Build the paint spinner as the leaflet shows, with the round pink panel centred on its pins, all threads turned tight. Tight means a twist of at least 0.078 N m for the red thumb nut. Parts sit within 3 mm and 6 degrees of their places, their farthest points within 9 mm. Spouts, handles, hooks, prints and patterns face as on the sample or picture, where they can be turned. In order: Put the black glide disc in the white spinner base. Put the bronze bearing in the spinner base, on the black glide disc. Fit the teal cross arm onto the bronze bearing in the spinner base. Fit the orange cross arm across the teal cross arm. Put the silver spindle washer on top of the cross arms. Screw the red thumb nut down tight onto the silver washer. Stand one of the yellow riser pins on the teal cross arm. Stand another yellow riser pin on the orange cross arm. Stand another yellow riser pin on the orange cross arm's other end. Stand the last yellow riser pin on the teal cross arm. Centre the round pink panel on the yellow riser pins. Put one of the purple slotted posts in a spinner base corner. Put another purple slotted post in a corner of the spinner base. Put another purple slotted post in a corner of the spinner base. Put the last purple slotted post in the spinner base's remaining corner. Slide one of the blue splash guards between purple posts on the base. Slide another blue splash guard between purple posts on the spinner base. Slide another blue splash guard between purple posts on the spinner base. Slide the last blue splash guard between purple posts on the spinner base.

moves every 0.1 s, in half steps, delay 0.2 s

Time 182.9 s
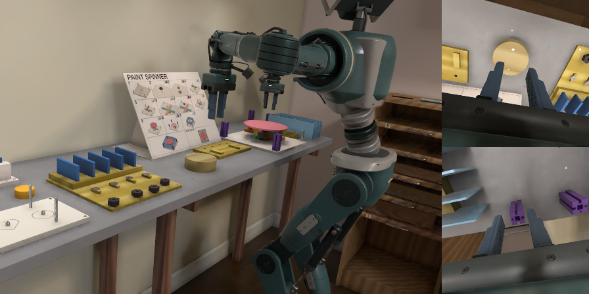C514 R568573749499600500417500555035e633516711 L499553545500600500441500419034e528501475

R500500500502500500500
hold
hold
R500516500
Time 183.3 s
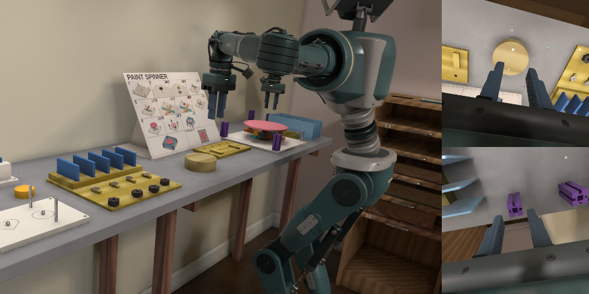C514 R569573750500600501417499555035e634515711 L499553545500600500441500419034e528501475

R500534500500502500500
R500546500
R500550500500502500500
R500540500
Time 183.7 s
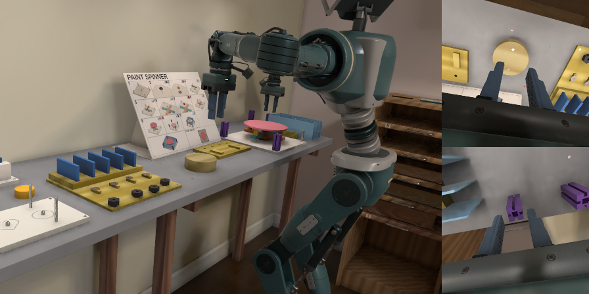C514 R569579750500600501417499556035e633518711 L499553545500600500441500419034e528501475

R500528500
R498514500
hold
hold
